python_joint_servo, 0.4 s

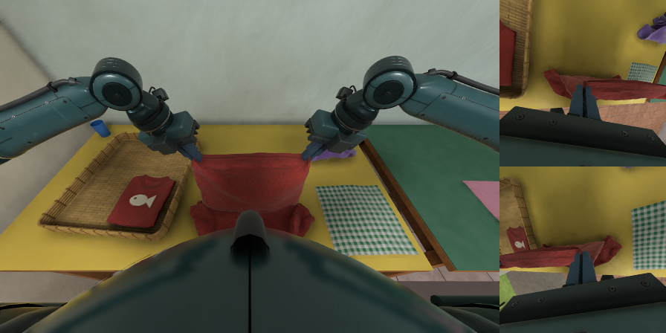R joints 81 56 -73 123 90 -80 65, 407 -150 274, 15 31 -94, 5 -95 -30, 3. L joints 76 53 -68 123 88 -83 66, 404 138 273, 14 -32 -94, -6 -95 31, 4. Torso joints 445. Base. Head 0 50. Camera 106 0 589, 64 0 -77, 0 -100 0
right.servo_j([1.412, 0.979, -1.282, 2.143, 1.568, -1.399, 1.126])
right.gripper.move(0.003)
left.servo_j([1.319, 0.932, -1.180, 2.149, 1.531, -1.454, 1.143])
left.gripper.move(0.004)
torso.move(0.445)
base.move(0.000, 0.000, 0.000)
head.move(0.000, 0.873)

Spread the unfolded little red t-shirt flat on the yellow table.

right.servo_j([1.354, 0.908, -1.341, 2.017, 1.446, -1.351, 1.072])
right.gripper.move(0.005)
left.servo_j([1.290, 0.868, -1.268, 2.024, 1.414, -1.397, 1.078])
